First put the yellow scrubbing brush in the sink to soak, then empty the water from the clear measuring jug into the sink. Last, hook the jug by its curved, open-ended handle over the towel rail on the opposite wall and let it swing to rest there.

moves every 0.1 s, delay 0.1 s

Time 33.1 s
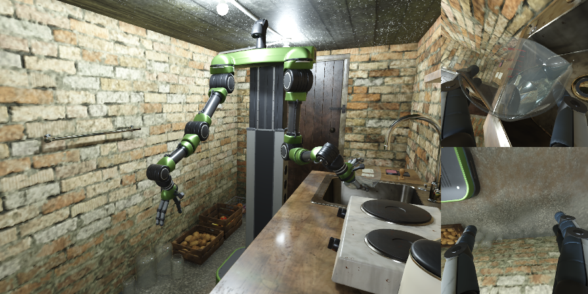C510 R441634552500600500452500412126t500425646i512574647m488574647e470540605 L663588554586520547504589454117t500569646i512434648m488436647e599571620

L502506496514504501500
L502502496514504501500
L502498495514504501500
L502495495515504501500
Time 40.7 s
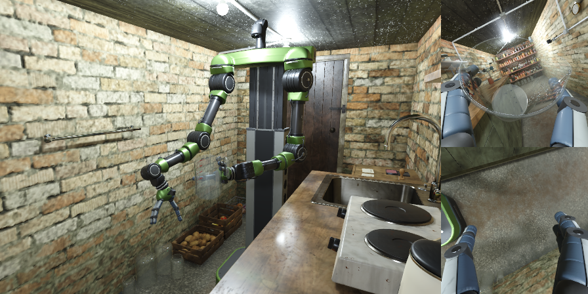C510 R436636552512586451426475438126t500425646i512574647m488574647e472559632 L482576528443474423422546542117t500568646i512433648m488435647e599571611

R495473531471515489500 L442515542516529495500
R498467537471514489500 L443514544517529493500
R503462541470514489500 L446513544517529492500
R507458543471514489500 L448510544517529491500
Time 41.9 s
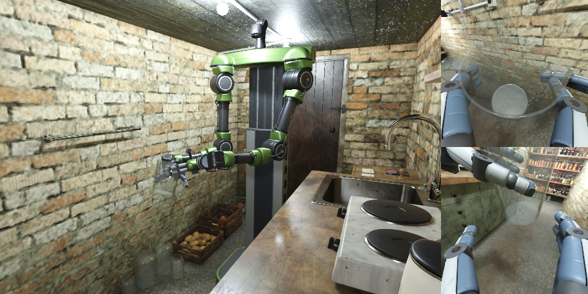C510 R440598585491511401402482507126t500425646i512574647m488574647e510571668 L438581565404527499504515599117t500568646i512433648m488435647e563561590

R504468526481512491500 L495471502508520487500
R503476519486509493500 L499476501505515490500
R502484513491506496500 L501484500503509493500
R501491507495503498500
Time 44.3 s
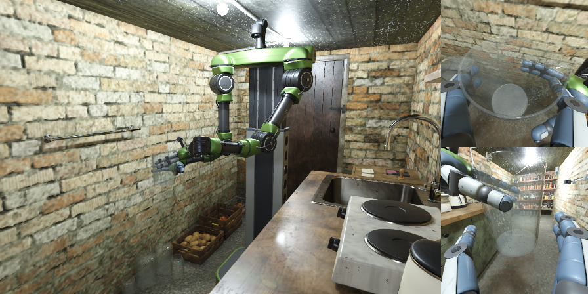C510 R435584573481490402402495520126t500425646i512574647m488574647e505571666 L436572566412541525529503596117t500568646i512433647m488435647e553552582

R499497482
R500498490
hold
hold
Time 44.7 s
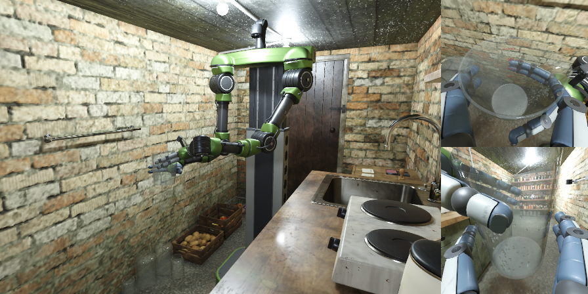C510 R434584567481490402402495520126t500425646i512574647m488574647e503571665 L436572566412541525529503596117t500568646i512433647m488435647e553552582

hold
hold
hold
hold
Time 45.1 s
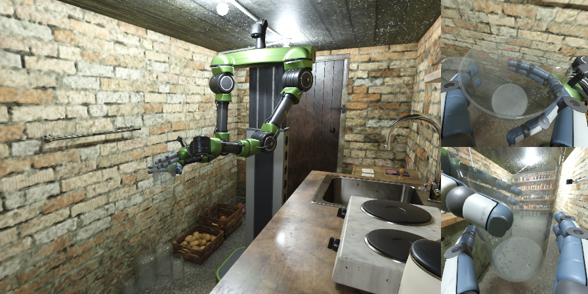C510 R434584567481490402402495520126t500425646i512574647m488574647e502571665 L436572566412541525529503596117t500568646i512433647m488435647e553552582

R502498501
hold
hold
R502498501
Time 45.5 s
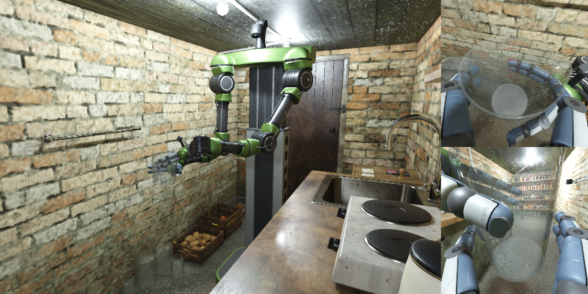C510 R434583567481490402402495520126t500425646i512574647m488574647e503571665 L436572566412541525529503596117t500568646i512433647m488435647e553552582

hold
hold
hold
Rt500504500i500496500m500496500
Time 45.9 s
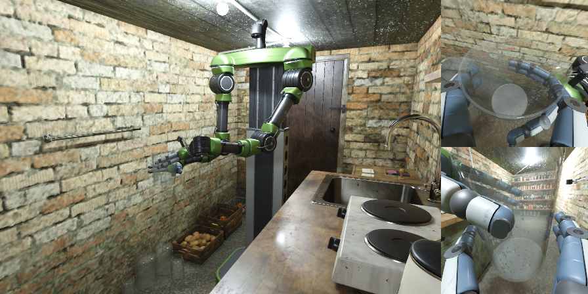C510 R434583567481490402402495520126t500425646i512574647m488574647e503571665 L436572566412541525529503596117t500568646i512433647m488435647e553552582

Rt500505500i500495500m500495500
hold
Rt500504500i500496500m500496500
Rt500504500i500496500m500496500
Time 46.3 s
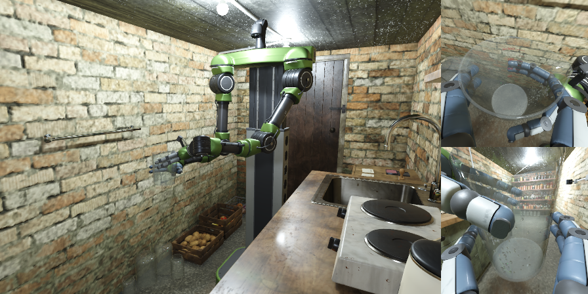C510 R434583567481490402402495520121t500430646i512569647m488569647e503571665 L436572566412541525529503596117t500568646i512433647m488435647e553552582

Rt500504500i500496500m500496500
Rt500504500i500496500m500496500
Rt500504500i500496500m500496500
Rt500504500i500496500m500496500
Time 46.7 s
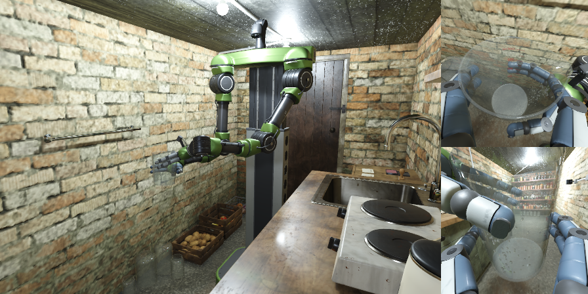C510 R434583567481490402402495520111t500435646i512563647m488563647e503571665 L436572566412541525529503596117t500568646i512433647m488435647e553552582

Rt500504500i500496500m500496500
Rt500504500i500502500m500496500
Rt500499500i500501500m500501500
Rt500510501i500491501m500493501
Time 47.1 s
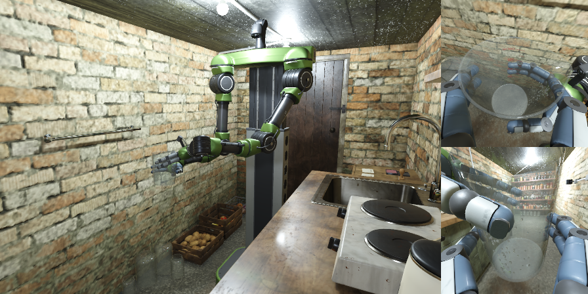C510 R434583567481490402402495520106t500439646i512563647m488560647e503571665 L436572566412541525529503596117t500568646i512433647m488435647e553552582

Rt500522502i500482502m500483502
Rt500531500i500476501m500476501
hold
Rt500530499i500475501m500476500
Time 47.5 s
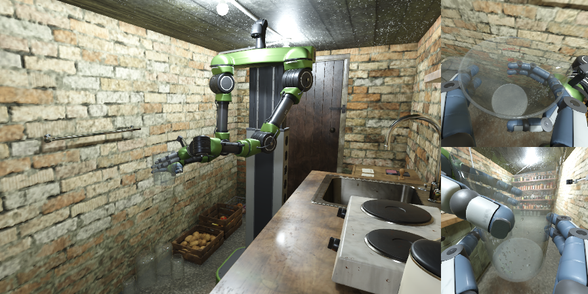C510 R434583567481490402402495520101t500441646i512560647m488559647e503571665 L436572566412541525529503596117t500568646i512434647m488435647e553552582

hold
hold
hold
Lt500478504i500512503m500522503
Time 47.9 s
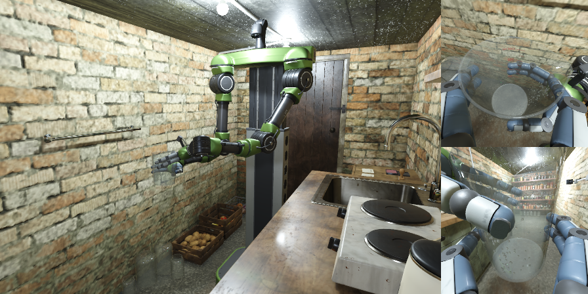C510 R434583567481490402402495520101t500441646i512560647m488559647e503571665 L436572566412541525529503596117t500568646i512434647m488435647e553552582

Lt500493502i500504501m500507502
Lt500501500i500499500m500499500
Lt500502500i500498500m500498500
Lt500502500i500497500m500497500
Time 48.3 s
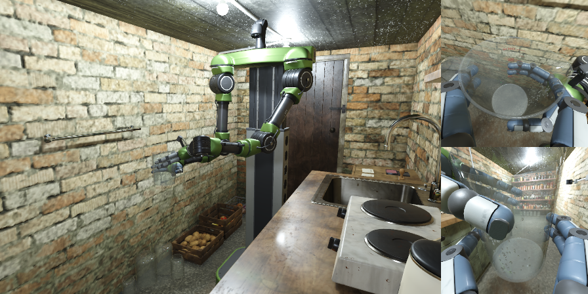C510 R434583567481490402402495520101t500441645i512560647m488559647e503571665 L436572566412541525529503596121t500571646i512432647m488434647e553552582

Lt500501501i500497501m500497501
Lm500498500
Lt500500501m500499500
hold
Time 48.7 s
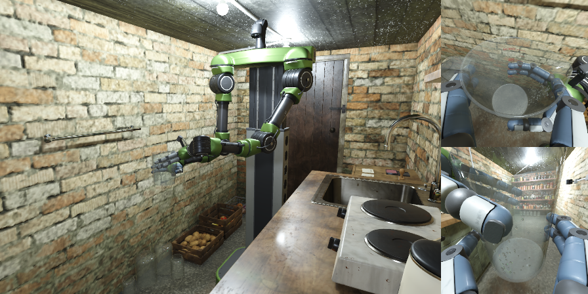C510 R434583567481490402402495520101t500441645i512560647m488559647e503571665 L436572566412541525529503596126t500573646i512427647m488431648e553552582

L504498501
L507497501
L515494499i500502501
L523490497
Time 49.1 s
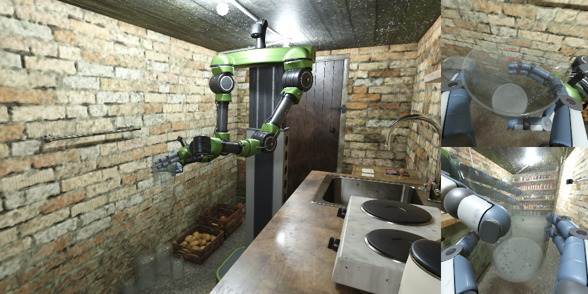C510 R434583567481490402402495520101t500441645i512560647m488559647e503571665 L437572566412541525529503596126t500573647i512427648m488430647e554553582

L533485494
R501498501 L541480491i500501500
R498497505499502500500 L548478489i500500499m500498500
R493494511499505500500 L550477488t500501500i500498499m500497500
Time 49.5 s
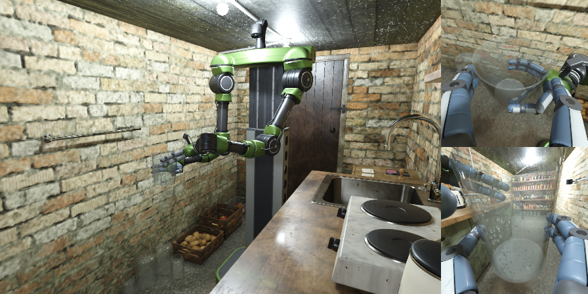C510 R434583567481490402402495520101t500441645i512560647m488559647e503571665 L446567564412541525528504596126t500573647i512429648m488430647e561557583

R484490521498511501500 L543480490t500502499i500497499m500497500
R476486532497517501500 L533484493m500498499
R469480545496523502500 L520490496i500499499
R465476554495528502500
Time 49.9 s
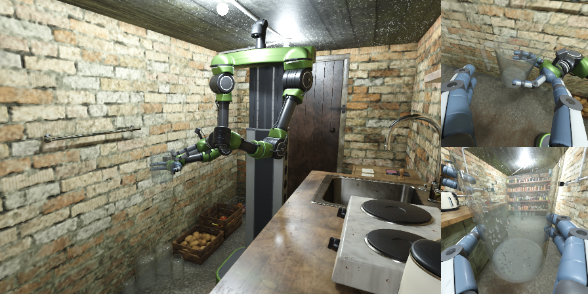C510 R429580574470488405405495531101t500441645i512560647m488559647e508571668 L459562560412541524528504596126t500574646i512427647m488427647e567560584

R463473561495530503500
R464472563495531502500 Li500499500
R465471565496531502500
R467471567497532502500
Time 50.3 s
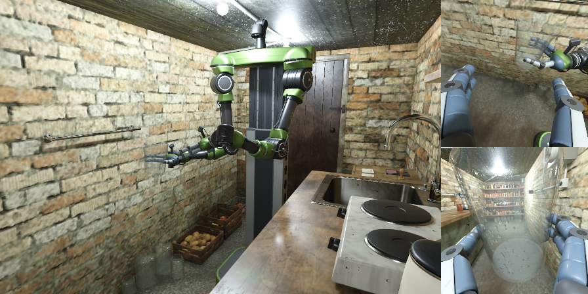C510 R417573593443483420419495559101t500441645i512560647m488559647e519570669 L460561560412541525529503596126t500575646i512426647m488426646e567560584

R469471568498532502500
R471472569498532502500
R473472570498532501500
R474472570499531501500
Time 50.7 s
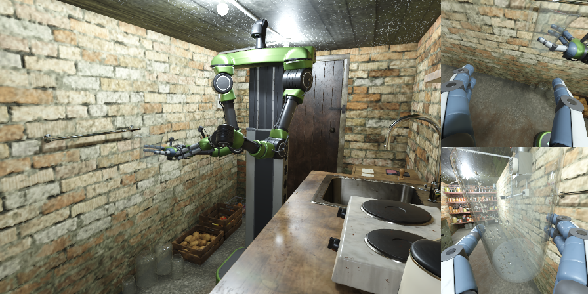C510 R406564614420480444443495582101t500441645i512560647m488559647e528568667 L460561560412541525529503596126t500575646i512426647m488426646e567560584

R476472571499531500500
R477473572499531500500
R478473573499531500500
R479473573500531501500
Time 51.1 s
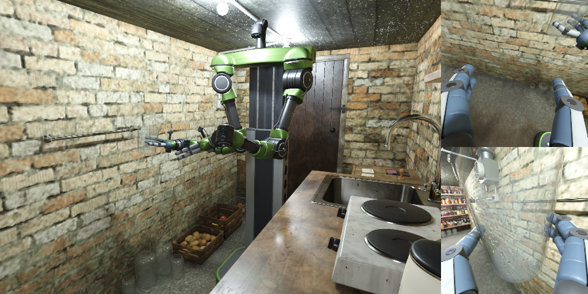C510 R398556636406480472473496596101t500441645i512560647m488559647e533566664 L460561560412541525529503596126t500575646i512426647m488426646e567560584

R480473573500531501500
R480473573500531501500
R481472573499530501500
R481471572499530502500
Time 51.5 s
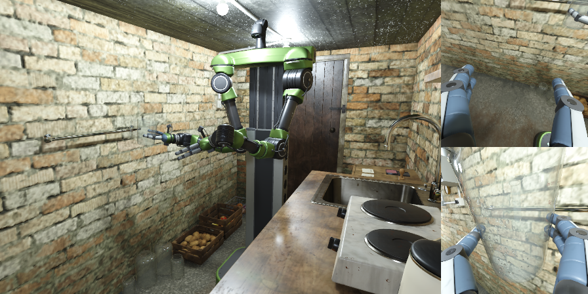C510 R392548660402479504505495600101t500441645i512560647m488559647e531567661 L460561560412541525529503596126t500575646i512426647m488426646e567560584

R484472567499527503500
R486473559499524504500
R490478546499519504500
R493482533499514503500
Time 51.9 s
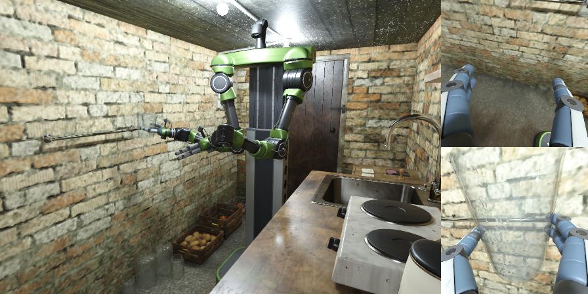C510 R387540681408477531532497595101t500441645i512560647m488559647e526568660 L460561560412541525529503596126t500575646i512426647m488426646e567560584

R497489519
hold
hold
hold
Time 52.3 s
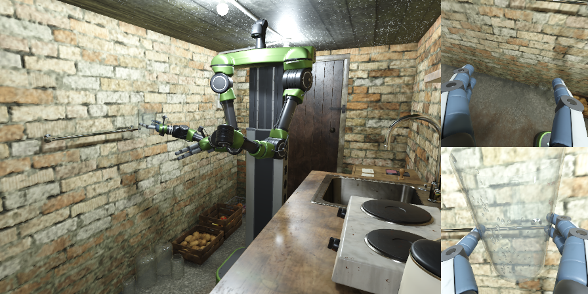C510 R385536687411476539541498591101t500441645i512560647m488559647e524569661 L460561560412541525529503596126t500575646i512426647m488426646e567560584

hold
R499499502
R495500505
R488501508
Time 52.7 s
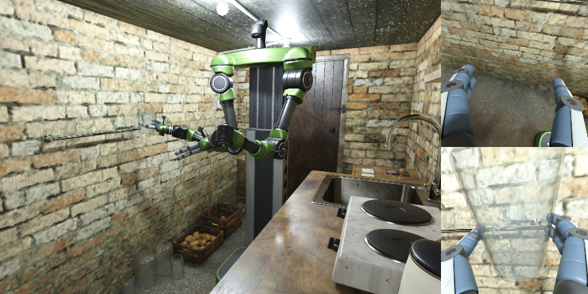C510 R385536687411476540541498591101t500441645i512560647m488559647e523569661 L460561560412541525529503596126t500575646i512426647m488426646e567560584

R482502512
R475503515
R472505517501501500500
R473510517
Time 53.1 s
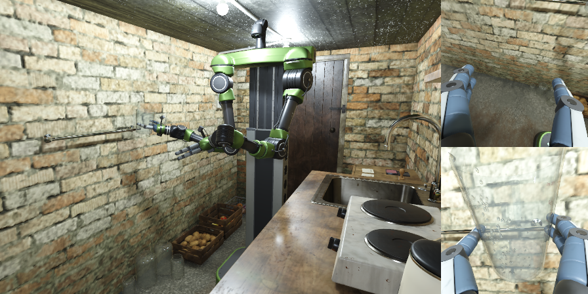C510 R379537691411475540541498591101t500441645i512560647m488559647e515570662 L460561560412541525529503596126t500575646i512426647m488426646e567560584

R477516515
R483523511
R489529508
R492533505500500501500
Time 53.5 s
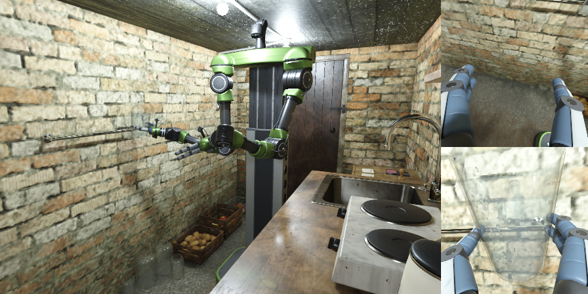C510 R371543695412475540542498591101t500441645i512560647m488559647e509571664 L460561560412541525529503596126t500575646i512426647m488426646e567560584

R494535504
R495534504501500502500
R495532504501500503500
R495527504503499505500
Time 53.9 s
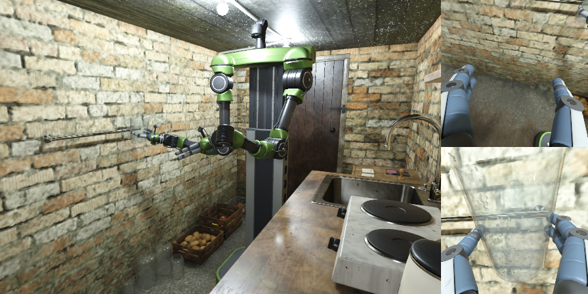C510 R369554696412474540542498591101t500441645i512560647m488559647e508571665 L460561560412541525529503596126t500575646i512426647m488426646e567560584

R494524504503499506500
R494521504504500508500
R493520504505500509500
R492520505506500510500
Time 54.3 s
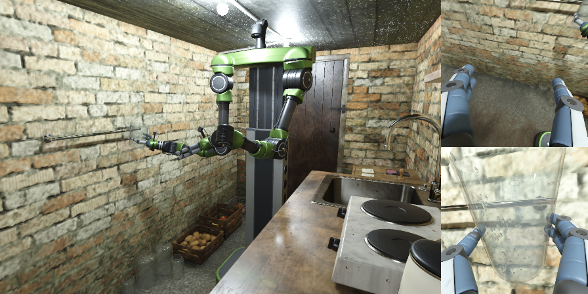C510 R367562698414467538541497591101t500441645i512560647m488559647e503571666 L460561560412541525529503596126t500575646i512426647m488426646e567560584

R492520505506500511500
R492519506505500511500
R494517506505501511500
R496512506504501509500
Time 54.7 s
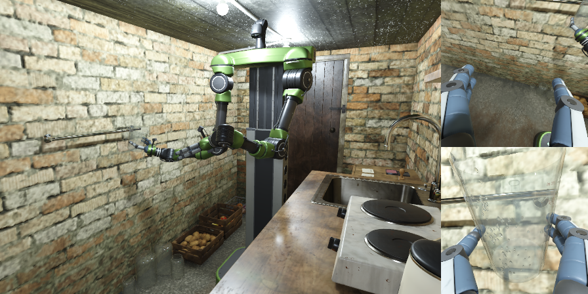C510 R364568699418455536542496591101t500441645i512560647m488559647e495571669 L460561560412541525529503596126t500575646i512426647m488426646e567560584

R498508505503501507500
hold
hold
hold
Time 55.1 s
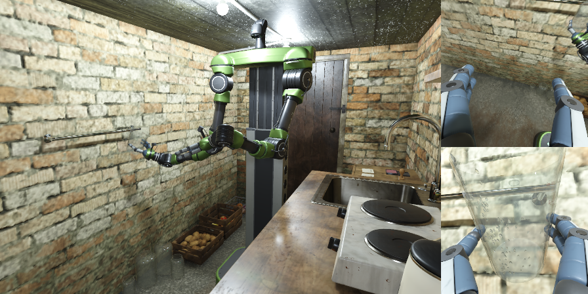C510 R363571700422448535543496590101t500441645i512560647m488559647e491570670 L460561560412541525529503596126t500575646i512426647m488426646e567560584

hold
hold
Rt500515501i500488501m500488501
Rt500499500i500500501m500500501
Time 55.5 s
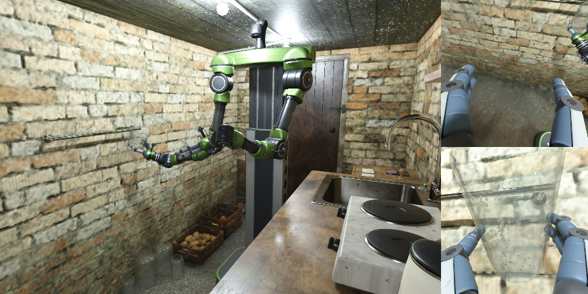C510 R363571700422448535543496590101t500441645i512560647m488559647e491570670 L460561560412541525529503596126t500575646i512426647m488426646e567560584

Rt500499500i500501500m500501500
Rt500498500i500502500m500503500
Rt500497500i500503500m500503500
Rt500491500i500508500m500507500
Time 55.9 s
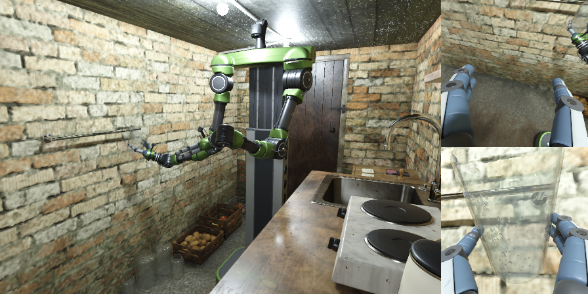C510 R363571700422448535543496590106t500439645i512563647m488561647e491570670 L460561560412541525529503596126t500575646i512426647m488426646e567560584

Rt500488501i500510500m500512500
Rt500492501i500508500
Rt500495500
hold
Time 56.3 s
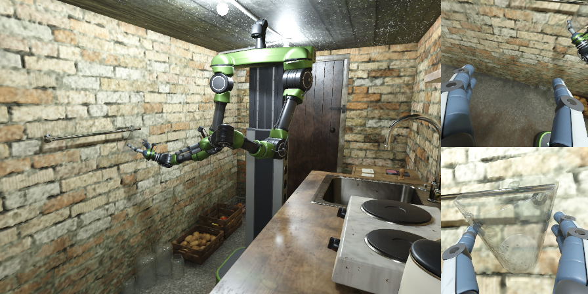C510 R363571700422448535543496590126t500427646i512574647m488574647e491570670 L460561560412541525529503596126t500575646i512426647m488426646e567560584

R503501500
R506503498
R512507495
R520512492
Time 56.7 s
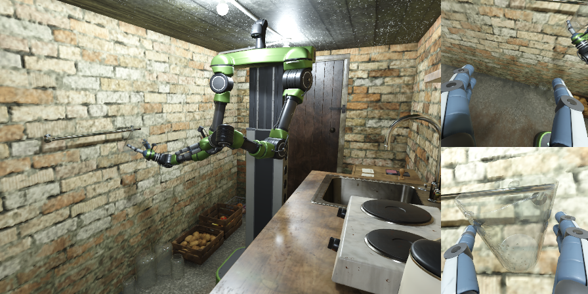C510 R363572700422448535543496590126t500425646i512574647m488574647e492570670 L460561560412541525529503596126t500575646i512426647m488426646e567560584

R529518488
R538523485
R543526482
R546529481
